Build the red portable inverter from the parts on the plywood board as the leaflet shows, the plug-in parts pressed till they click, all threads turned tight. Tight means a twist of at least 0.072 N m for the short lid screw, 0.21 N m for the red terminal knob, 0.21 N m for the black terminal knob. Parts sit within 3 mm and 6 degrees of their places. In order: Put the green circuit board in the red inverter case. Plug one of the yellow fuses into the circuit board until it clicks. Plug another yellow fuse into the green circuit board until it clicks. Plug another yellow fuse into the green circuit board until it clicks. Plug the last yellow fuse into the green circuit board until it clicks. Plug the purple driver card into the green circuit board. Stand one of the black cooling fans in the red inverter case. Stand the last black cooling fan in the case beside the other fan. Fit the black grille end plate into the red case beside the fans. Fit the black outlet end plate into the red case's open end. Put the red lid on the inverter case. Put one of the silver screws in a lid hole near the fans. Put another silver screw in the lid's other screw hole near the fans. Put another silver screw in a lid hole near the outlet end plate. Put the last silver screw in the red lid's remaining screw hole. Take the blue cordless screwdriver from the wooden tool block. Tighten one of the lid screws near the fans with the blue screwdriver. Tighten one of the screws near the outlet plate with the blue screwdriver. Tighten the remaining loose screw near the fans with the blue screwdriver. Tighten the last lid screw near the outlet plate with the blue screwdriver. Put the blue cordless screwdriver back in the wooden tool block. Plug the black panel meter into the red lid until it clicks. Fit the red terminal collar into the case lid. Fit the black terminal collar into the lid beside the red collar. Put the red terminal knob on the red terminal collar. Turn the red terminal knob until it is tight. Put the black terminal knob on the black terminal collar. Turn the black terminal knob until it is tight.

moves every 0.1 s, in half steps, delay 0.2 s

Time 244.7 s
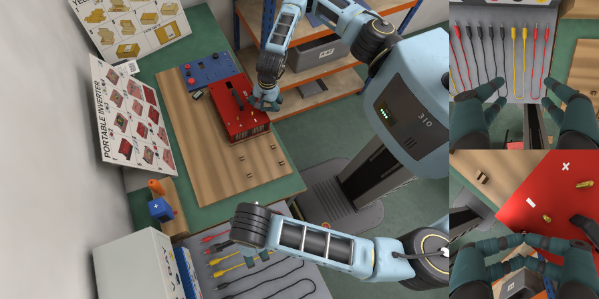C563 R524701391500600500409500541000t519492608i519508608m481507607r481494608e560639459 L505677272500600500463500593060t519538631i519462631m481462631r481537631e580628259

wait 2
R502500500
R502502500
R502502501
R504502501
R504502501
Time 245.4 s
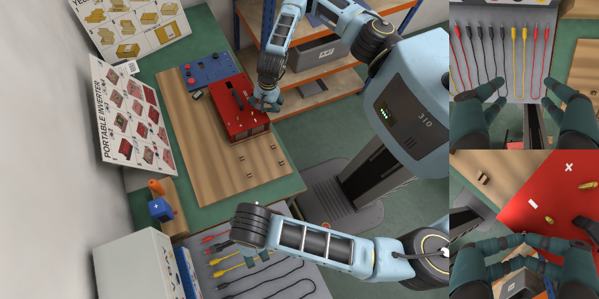C563 R525702391500600500409500542000t519492608i519508608m481507607r481494608e560639459 L505677272500600500463500593060t519538631i519462631m481462631r481537631e580628259

R504502499
R502502500
hold
R502500500
hold
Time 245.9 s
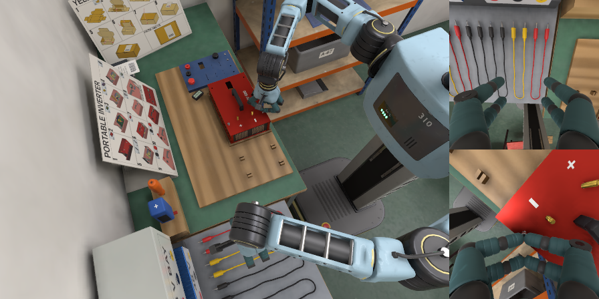C563 R525703391500600500409500542000t519492608i519508608m481507607r481494608e560639459 L505677272500600500463500593060t519538631i519462631m481462631r481537631e580628259

hold
R503500497
R501502498
hold
R501502498t500502499i500498499m500497499
hold
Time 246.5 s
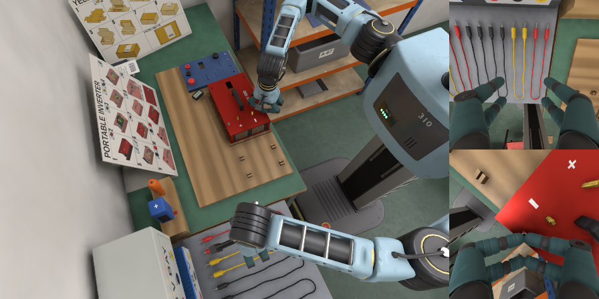C563 R525703391500600500409500542000t519492608i519508608m481507607r481494608e560639459 L505677272500600500463500593060t519538631i519462631m481462631r481537631e580628259

hold
R501498498
R501494498i500497499
R501492498
R502490500
R500488502t500503498
R500490506t500502499i500497498
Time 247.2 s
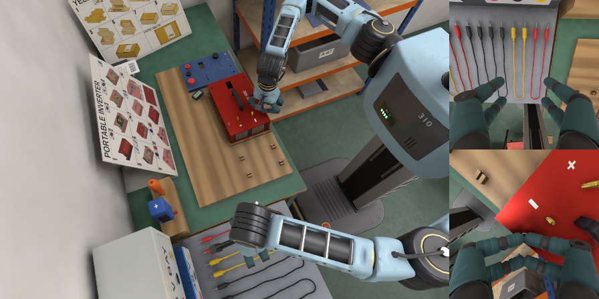C563 R524703391500600500409500542000t519493608i519508609m481506608r481494608e560639459 L505677272500600500463500593060t519538631i519462631m481462631r481537631e580628259

R498492509r500503499
R498494507
R499496504
R499496502m500497498
hold
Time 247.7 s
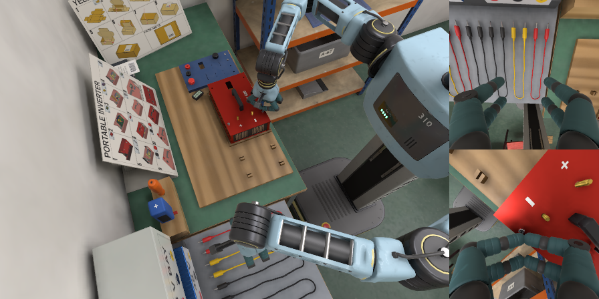C563 R524701393500600500409500542000t519494608i519507608m481506608r481494608e561639460 L505677272500600500463500593060t519538631i519462631m481462631r481537631e580628259

Rt500500501i500499499m500498499r500502499
hold
Rt500501500
R501494504500502500500t500500499m500499499r500501499
R494486518500510500500t500497500i500503500m500503500r500497500
R484480545500524500500t500493501i500507501m500508501r500492501
R468484584500544500500t500491501i500509501m500509501r500491501
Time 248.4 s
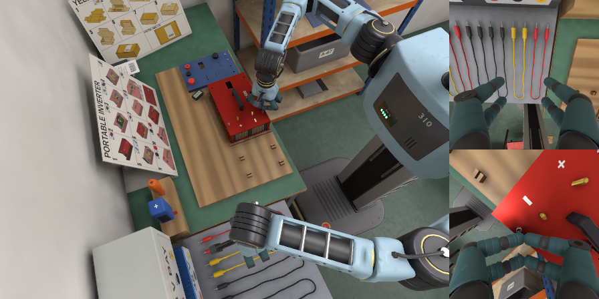C563 R523700393500600500409500542000t519493608i519507608m481507608r481494609e561639460 L505677272500600500463500593060t519538631i519462631m481462631r481537631e580628259

R453492619500562500500
R446498639500572500500m500504500r500496500
R444498646502576500500
R444498646502576500500
R443498644504576501500
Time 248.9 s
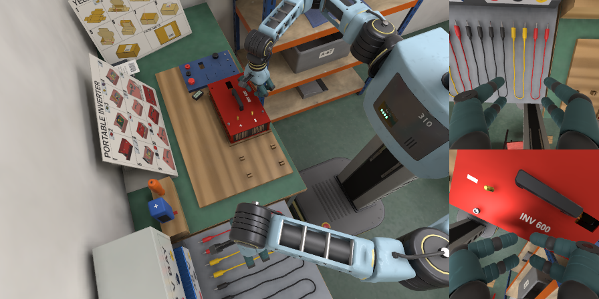C563 R516698411500600499427501569015t519484609i519516609m481515609r481485610e571640465 L505677272500600500463500593060t519538631i519462631m481462631r481537631e580628259

R441498645504576501500
R444500646504578501500
R442502647502578501500
R449514634502572501500
R459538607502556501500
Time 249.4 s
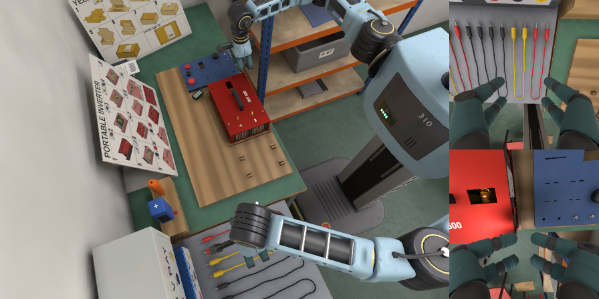C563 R502698446501600499482501598016t519484609i519516609m481516609r481484609e575640467 L505677272500600500463500593060t519538631i519462631m481462631r481537631e580628259

R473556573504538501500
R485562539505520503500
R496554516
R500538502
R502524500500500502500
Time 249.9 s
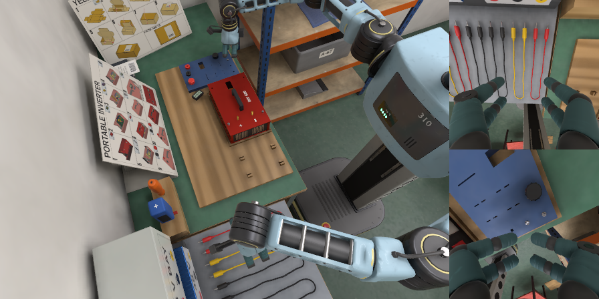C563 R495708465501600499515500599016t519484609i519516609m481516609r481484609e570641465 L504677272500600500463500593060t519538631i519462631m481462631r481537631e580628258

R501512498
hold
hold
hold
hold
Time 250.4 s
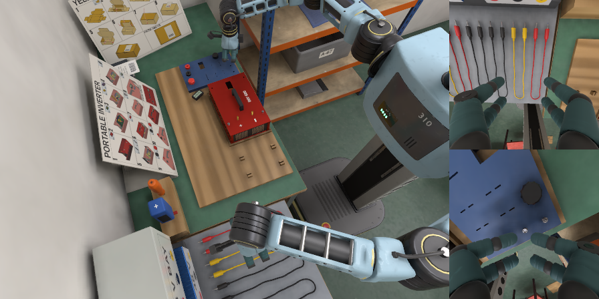C563 R494712465500600500516500599016t519484609i519516609m481516609r481484609e570641464 L505677272500600500463500593060t519538631i519462631m481462631r481537631e580628258

R504512501
R506526500
R506530500
R504524501
R502514500
R502508500t500505500i500495500m500495500r500505500
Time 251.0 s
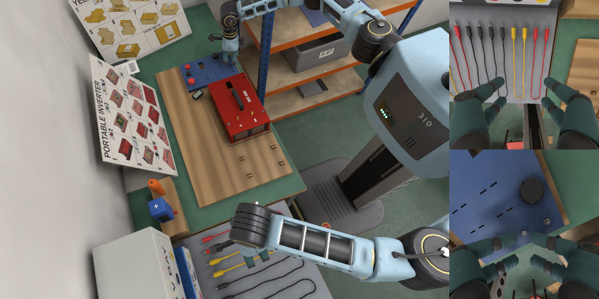C563 R495716465500600500516500599016t519484609i519516609m481516609r481484609e569641464 L505677272500600500463500593060t519538631i519462631m481462631r481537631e580628258

hold
Rt500505500m500495500r500505500
Rt500505501i500495501m500495500r500505500
Rt500505501i500495501m500495500r500505500
Rt500505501i500501501m500495500r500505500
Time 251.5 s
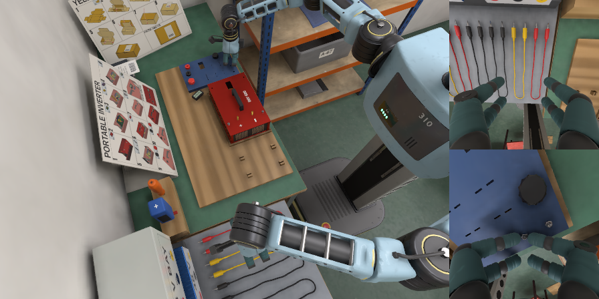C563 R495718465500600500516500599007t519489609i519512609m481512609r481488609e569641464 L505677272500600500463500593060t519538631i519462631m481462631r481537631e580628259

Rt500499500i500502500m500495500r500505500
Rt500501498i500497498m500499498r500501498
Rt500501498i500494497m500498497r500503497
hold
Rm500497498
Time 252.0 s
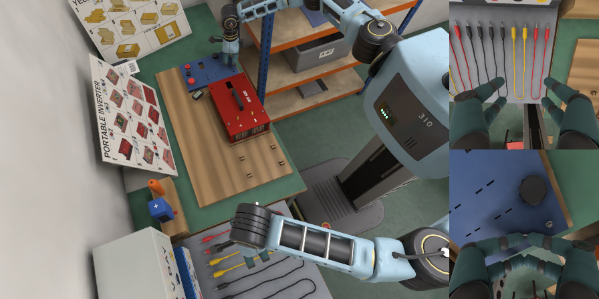C563 R495718465500600500516500599002t519492609i519511609m481507610r481493610e569641464 L505677272500600500463500593060t519538631i519462631m481462631r481537631e580628259

R504496499i500497499
R504490499t500502500
R504484499
R501478498
R501470498
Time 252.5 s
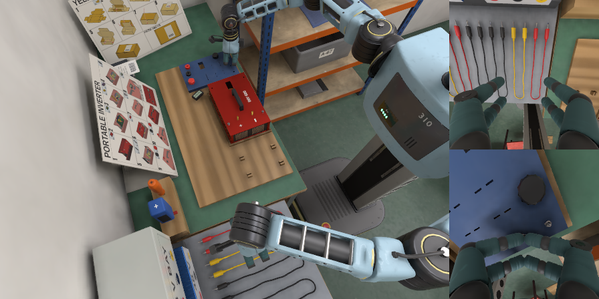C563 R495717465500600500516500599000t519493608i519508608m481506608r481494608e569641464 L504677272500600500463500593060t519538631i519462631m481462631r481537631e580628259

R501456498
R502432493
R498412484500496500500
R487418450502476500500
R475440409502454500500
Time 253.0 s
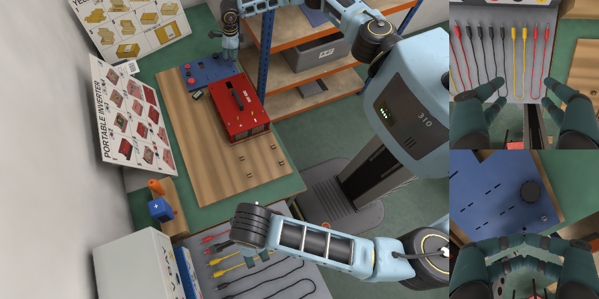C563 R495710465500600500516500599000t519493609i519508608m481506608r481494608e571641465 L505677272500600500463500593060t519538631i519462631m481462631r481537631e580628258

R464468373500436498500
R459486354500428498500
R457494346500426498500
R460498347500428500500
R465500369498436500500e432498449
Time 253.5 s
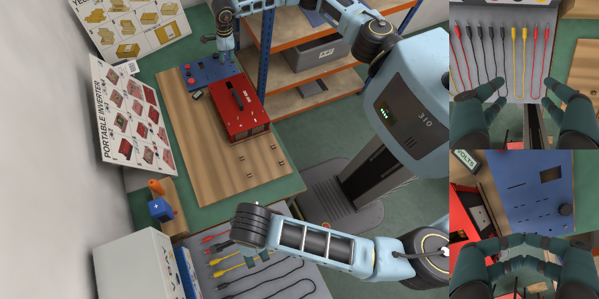C563 R489698446500600500483500599000t519493609i519508608m481506608r481494608e564640462 L505677272500600500463500593060t519538631i519462631m481462631r481537631e580628259

R474504395498450500500e446498456
R484508436498468500500e466496471
R494512468
R500510490
hold
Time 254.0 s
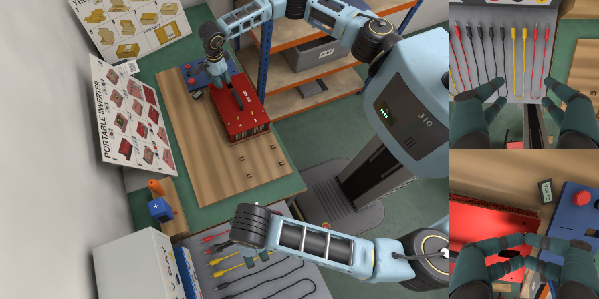C563 R481700419501600501442500582000t519493609i519508608m481506608r481494608e550640451 L504677272500600500463500593060t519538631i519462631m481462631r481537631e580628258

hold
Rt500503498i500497499r500503498
hold
hold
hold
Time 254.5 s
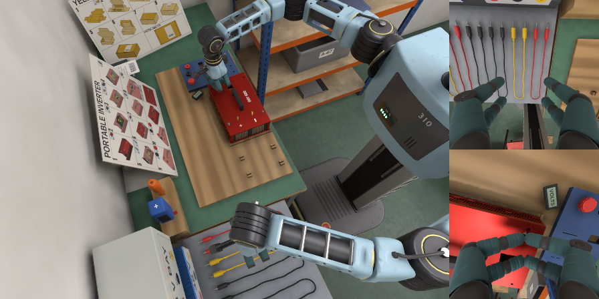C563 R481701419500600500441500581000t519493609i519508608m481506608r481494608e550640451 L505677272500600500463500593060t519538631i519462631m481462631r481537631e580628258

R498500500496500499500
R494500501493500496500
R492500502490500494500i500495497
R492500502
R496500501495500497500
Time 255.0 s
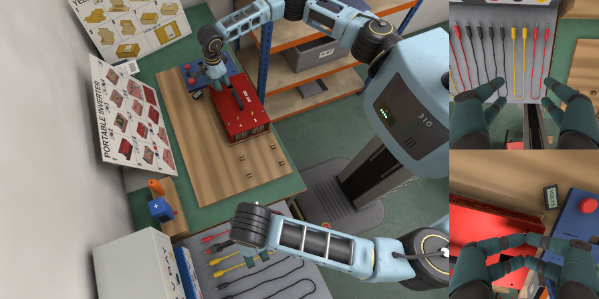C563 R480701419501600498441502581000t519494608i519509609m481506608r481494608e550640451 L505677272500600500463500593060t519538631i519462631m481462631r481537631e580628258

hold
hold
R504500501
hold
R504502501
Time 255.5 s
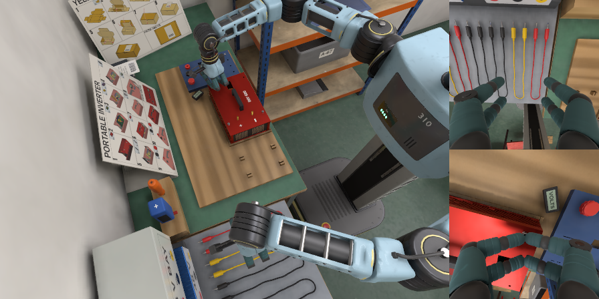C563 R479701419504600494442507581000t519494608i519509609m481506608r481494608e549640450 L505677272500600500463500593060t519538631i519462631m481462631r481537631e580628258

hold
R504502501
R504502499
hold
hold
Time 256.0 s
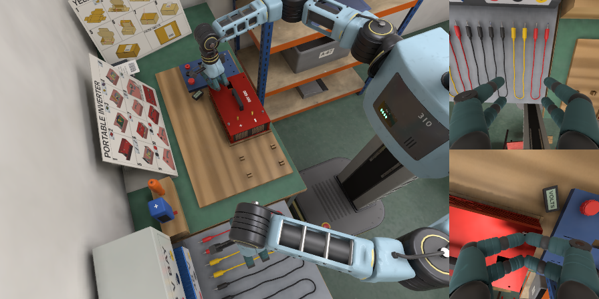C563 R479702420504600494442507581000t519494608i519509609m481506608r481494608e549641450 L505677272500600500463500593060t519538631i519462631m481462631r481537631e580628258

hold
R502500500
R502502500
R502504500
hold
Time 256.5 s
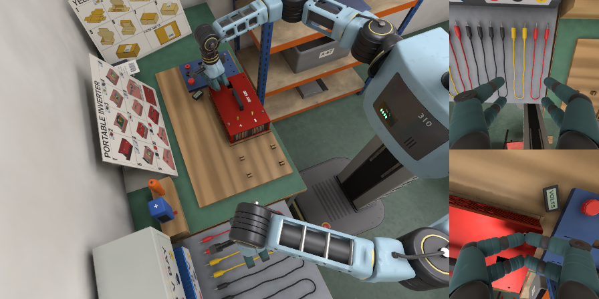C563 R479703420504600494442507581000t519493609i519509609m481506608r481494608e549641450 L505677272500600500463500593060t519538631i519462631m481462631r481537631e580628258

Rm500497498
Rt500501500
R503498497
R503494497
R503492497
R505490497
R507490496502500501500
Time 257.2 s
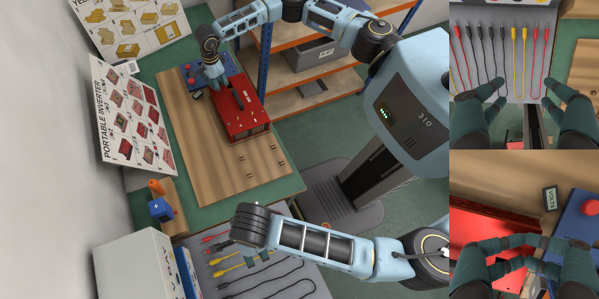C563 R479703420504600494442507581000t519495608i519508609m481506608r481494608e549641450 L505677272500600500463500593060t519538631i519462631m481462631r481537631e580628258

R509490496505500505500
R509492496508500506500r500504498
R509494496508500506500
R507494496
R507496496505500503500
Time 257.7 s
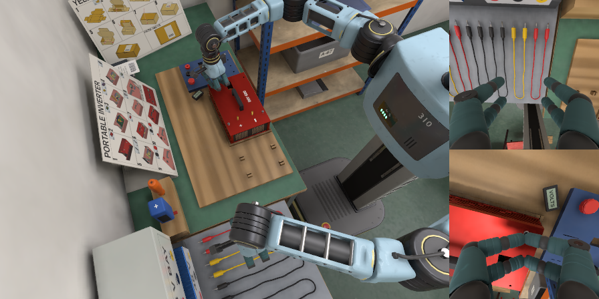C563 R480701419502600497442503581000t519495608i519507609m481506608r481494608e550640451 L505677272500600500463500593060t519538631i519462631m481462631r481537631e580628258

Ri500498499m500498500r500502499
Rt500501500
Rt500501500r500501499
Rm500498499
hold
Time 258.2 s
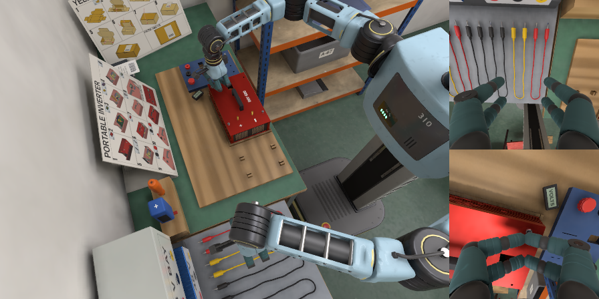C563 R481701419500600500442500581000t519494608i519507609m481507609r481494609e550640452 L505677272500600500463500593060t519538631i519462631m481462631r481537631e580628258

Rt500500499
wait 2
R505488511500506500500i500499499m500499499r500501499
R509480529500512500500t500496501i500503500m500504500r500496500
R517480568500528500500t500491501i500508500m500509500r500491500
R523488601500542500500t500490501i500509500m500510500r500490500
R526496628500552500500m500507500r500493500
R528498635500556500500t500497500i500503500m500503500r500497500
R528498637502556500500i500501500
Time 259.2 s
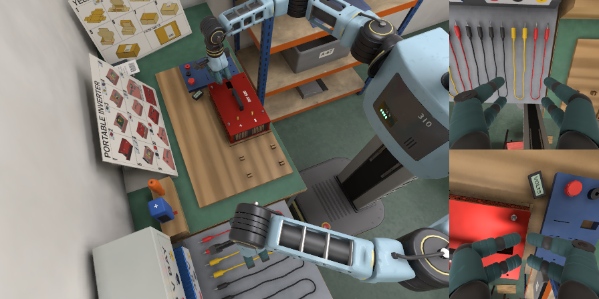C563 R483698428500600500453500588010t519487609i519513609m481513609r481487609e555640455 L504677272500600500463500593060t519538631i519462631m481462631r481537631e580628258

R528498635502558500500
R527504633502558500500
R528514627502558500500
R524536603502546500500
R516552572502528501500
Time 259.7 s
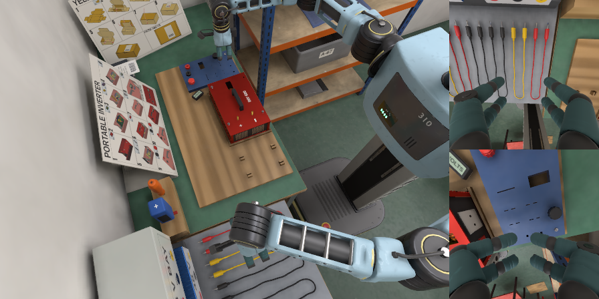C563 R488699458500600499494501600016t519484609i519516609m481516609r481484609e565640462 L505677272500600500463500593060t519538631i519462631m481462631r481537631e580628258

R510558539502512501500
R506552515502504501500
R505538503
R504524499
R502512500
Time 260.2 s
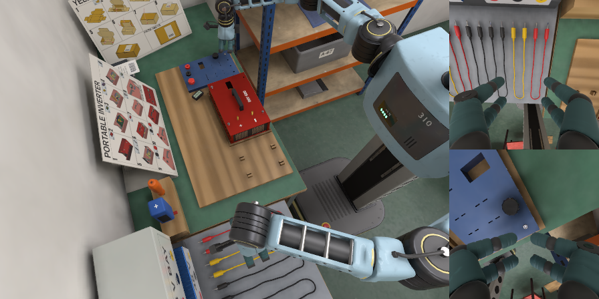C563 R491709473500600500515500599016t519484609i519516609m481516609r481484609e566641463 L505677272500600500463500593060t519538631i519462631m481462631r481537631e580628258

hold
hold
hold
hold
R506512500
R506526500498500500500
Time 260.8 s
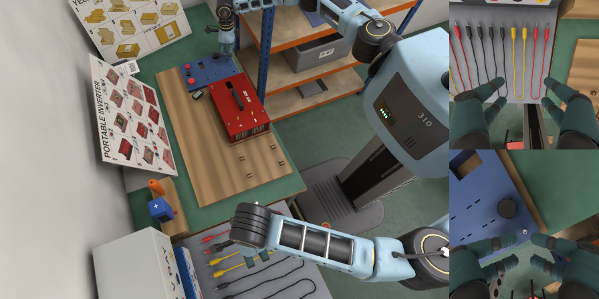C563 R491712473500600500516500599016t519484609i519516609m481516609r481484609e566641463 L505677272500600500463500593060t519538631i519462631m481462631r481537631e580628258

R507532502
R504526501
R504516499
R503508497t500505500i500495500m500495500r500505500
hold
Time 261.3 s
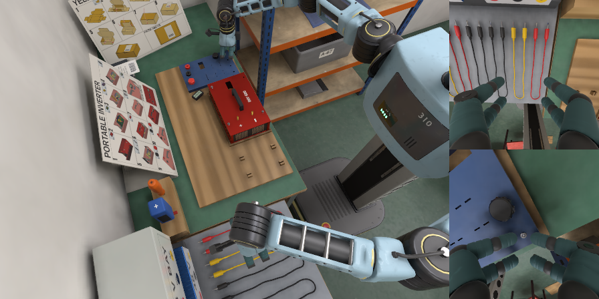C563 R492717474500600499516501599016t519484609i519516609m481516609r481484609e565642462 L505677272500600500463500593060t519538631i519462631m481462631r481537631e580628258

Rm500495500r500505500
Rt500504501i500496501m500495500r500505500
Rt500504501i500496501m500495500r500505500
Rt500504501i500496501m500495500r500505500
Rt500499501i500501501m500495500r500505500
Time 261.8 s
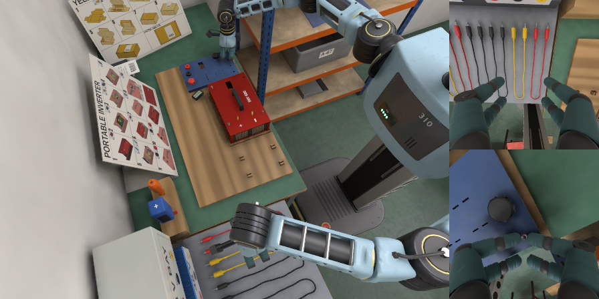C563 R492718473500600499516501599004t519490608i519510608m481510609r481490609e565642462 L505677272500600500463500593060t519538631i519462631m481462631r481537631e580628259

Rt500501499i500498499m500499499r500501499
Rt500502498i500496497m500498497r500502497
hold
Rt500503499m500497497r500503497
R504496499i500497499
R504490499
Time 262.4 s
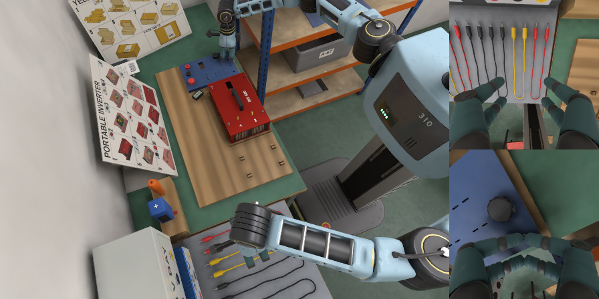C563 R492718473499600499516501599001t519491608i519508608m481507608r481493608e565642462 L505677272500600500463500593060t519538631i519462631m481462631r481537631e580628259

R504486499
R502480500
R502470500
R503456497
R505432495
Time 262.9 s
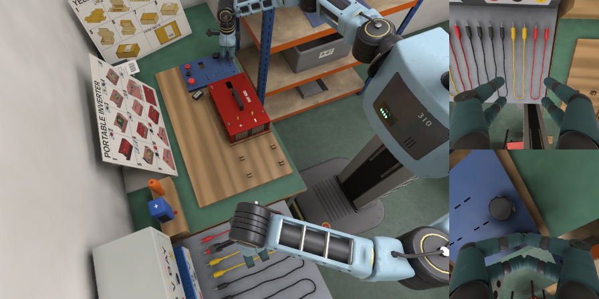C563 R492716474500600499516501599000t519492608i519508608m481506608r481494608e566642463 L504677272500600500463500593060t519538631i519462631m481462631r481537631e580628258

R509412485500496500500
R524416455500478500500
R542436419500458498500
R558464385501438498500e546502517 Le497500505
R565484366500428498500
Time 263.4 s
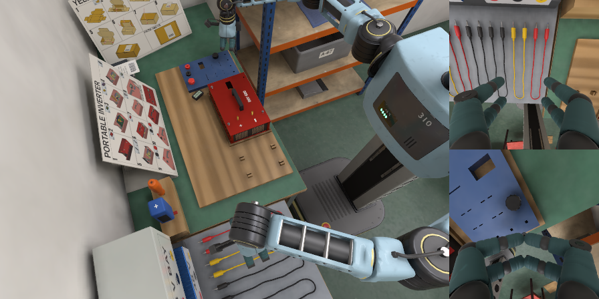C563 R493703471499600499512501599000t519492608i519508608m481506608r481494608e570640464 L504677272500600500463500593060t519538631i519462631m481462631r481537631e580628258

R571496354500424498500
R571500356498424499500
R564502375498434499500
R550504403498448499500
R532510438498468499500
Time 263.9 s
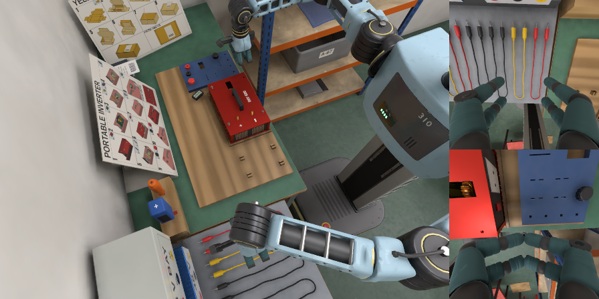C563 R507698441499600501458499591000t519492608i519508608m481506608r481494608e579640468 L505677272500600500463500593060t519538631i519462631m481462631r481537631e580628259

R516514467
R507512488
hold
R504502499
hold
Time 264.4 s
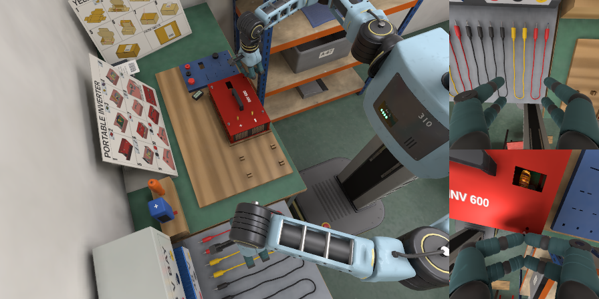C563 R512701431500600500442500581000t519492608i519508608m481506608r481494608e579640468 L505677272500600500463500593060t519538631i519462631m481462631r481537631e580628259

hold
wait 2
R498500499
R494500500
R494502500
R494500501
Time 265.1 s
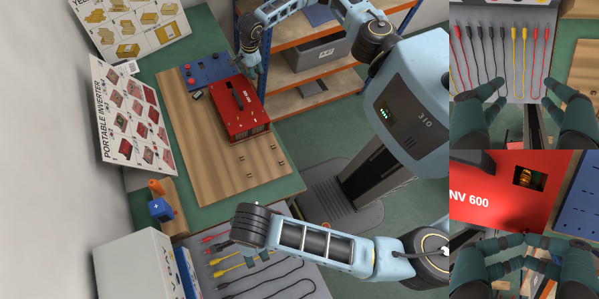C563 R511701431500600500442500581000t519492608i519508608m481506608r481494608e579640468 L505677272500600500463500593060t519538631i519462631m481462631r481537631e580628259

R498500500
hold
R502500500
hold
R504502501
R504502501
R504502501
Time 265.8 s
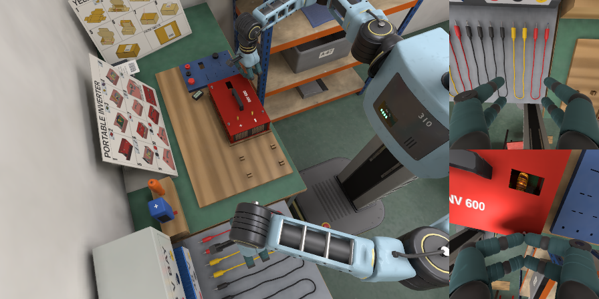C563 R510701431500600500442500581000t519492608i519508608m481506608r481494608e578640468 L505677272500600500463500593060t519538631i519462631m481462631r481537631e580628259

R504502499
R504502499
R504502499
hold
hold
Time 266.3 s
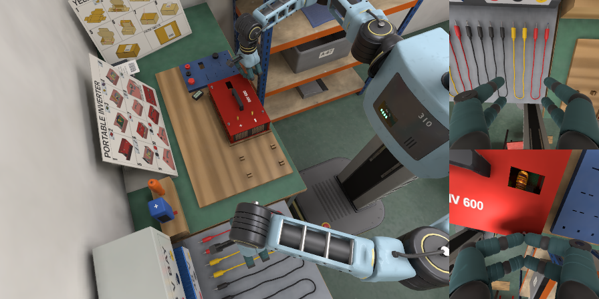C563 R510702431500600500442500581000t519492608i519508608m481506608r481494608e578640468 L505677272500600500463500593060t519538631i519462631m481462631r481537631e580628259

hold
R501500498
R501502498
hold
R502504500
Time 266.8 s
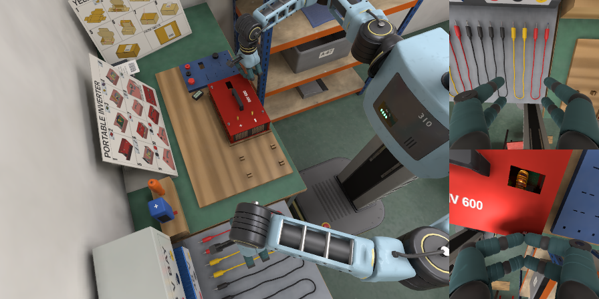C563 R510703431500600500442500581000t519492608i519508608m481506608r481494608e578640468 L505677272500600500463500593060t519538631i519462631m481462631r481537631e580628259

hold
hold
R502500500
R502496500
R502494500
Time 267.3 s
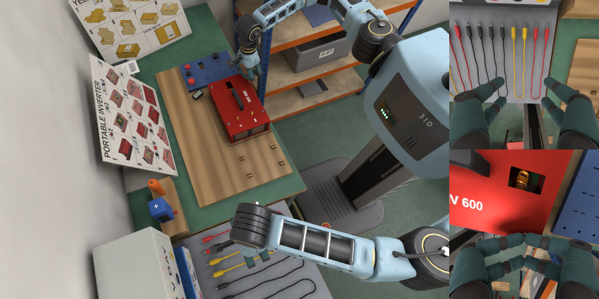C563 R510703431499600500442500581000t519493608i519508608m481506608r481494608e578640468 L505677272500600500463500593060t519538631i519462631m481462631r481537631e580628259

R504492499
R506490499
R509490496
R509490496
R509492496
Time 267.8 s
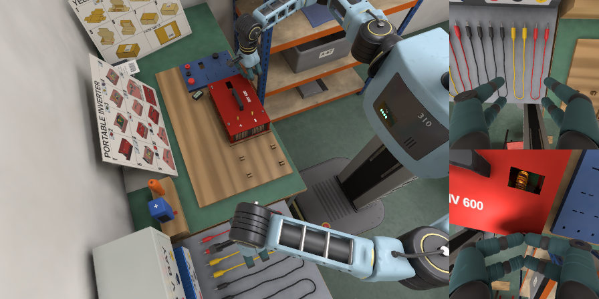C563 R510702431500600500442500581000t519492608i519508608m481506608r481494608e578640468 L504677272500600500463500593060t519538631i519462631m481462631r481537631e580628259

hold
R505496497
hold
hold
hold
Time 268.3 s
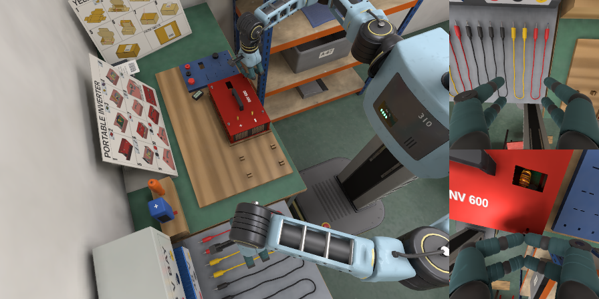C563 R512701431500600500442500581000t519492608i519508608m481506608r481494608e579639468 L505677272500600500463500593060t519538631i519462631m481462631r481537631e580628259

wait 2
R500500500
R497502503
R495504503
R495502503
R496500501
hold
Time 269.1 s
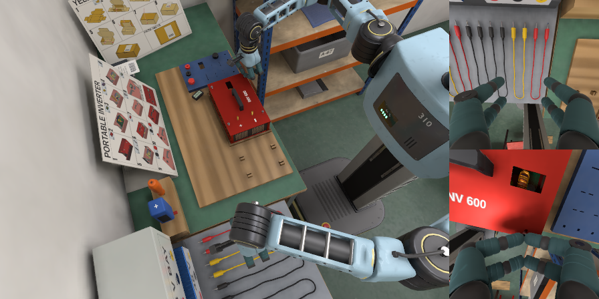C563 R511701431500600500442500581000t519492608i519508608m481506608r481494608e579639468 L505677272500600500463500593060t519538631i519462631m481462631r481537631e580628259

R502500500
hold
R504502499
R504502501
R504502501
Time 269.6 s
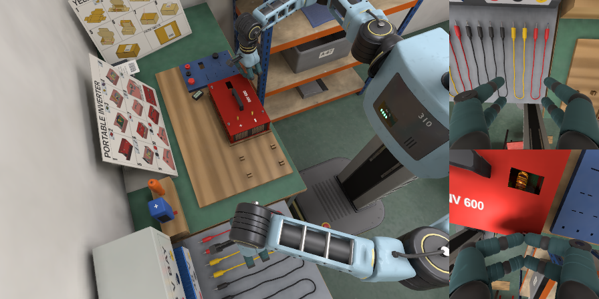C563 R510702432500600500442500581000t519492608i519508608m481506608r481494608e578639468 L505677272500600500463500593060t519538631i519462631m481462631r481537631e580628259

R504502501
R504502499
R501502498
hold
hold
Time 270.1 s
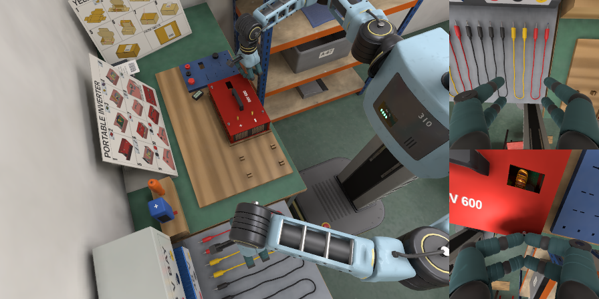C563 R511703432500600500442500581000t519492608i519508608m481506608r481494608e578639468 L505677272500600500463500593060t519538631i519462631m481462631r481537631e580628259

hold
R504500499
hold
R504502499
R501502498
hold
R501502498
hold
